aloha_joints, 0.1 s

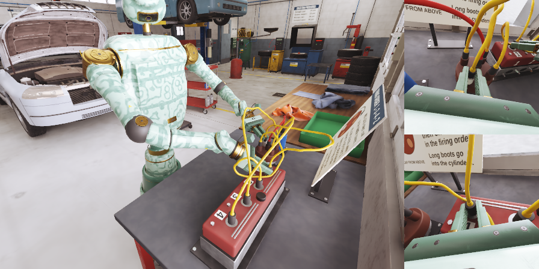R joints 59 11 -84 65 8 -37 81, 643 18 135, 80 37 -46, 43 -90 2, 20. L joints 18 47 -39 104 20 -29 44, 535 235 141, 83 -33 -44, -37 -93 0, 15. Torso joints 414. Base. Camera 819 -580 588, -57 68 -46, 78 63 -2
[0.310, 0.823, -0.683, 1.816, 0.342, -0.508, 0.774, 0.14, 1.032, 0.195, -1.462, 1.139, 0.134, -0.651, 1.414, 0.19, 0.414, 0.000, 0.000, 0.000]

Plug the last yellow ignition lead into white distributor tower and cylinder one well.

[0.313, 0.824, -0.689, 1.812, 0.350, -0.511, 0.774, 0.00, 1.037, 0.193, -1.472, 1.135, 0.157, -0.653, 1.405, 0.00, 0.414, 0.000, 0.000, 0.000]
